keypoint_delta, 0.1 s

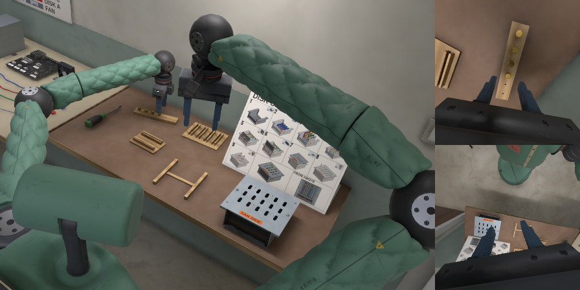R 33 552 786, 0 100 0, -100 0 10, 54. L -110 973 1465, 0 100 0, 25 0 97, 46. Base. Camera 1034, 8 61 79, 99 -13 0

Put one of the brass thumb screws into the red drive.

R500500500 L496513501495500478505500521 B500500500
